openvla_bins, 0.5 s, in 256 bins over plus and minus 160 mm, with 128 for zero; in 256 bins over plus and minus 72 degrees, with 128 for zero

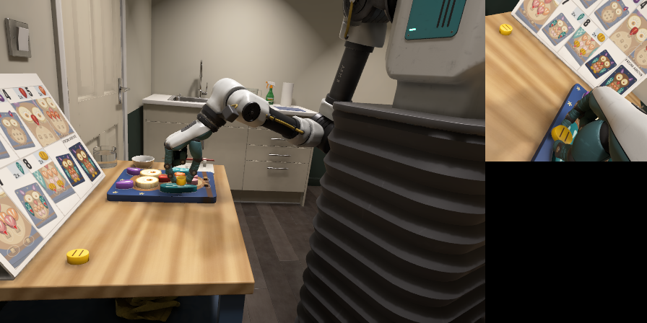R -145 38 679, -10 95 28, -96 -2 -27, 9, tips 15 29 124, 15 63 125, 7 44 64, -10 41 57, -22 41 51. Base. Camera 305, 9 -95 -28

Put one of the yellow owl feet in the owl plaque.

165 122 181 128 122 126 0 128 128 128 128 128 128 128 129 128 127 129 127 128 129 127 128 128 128
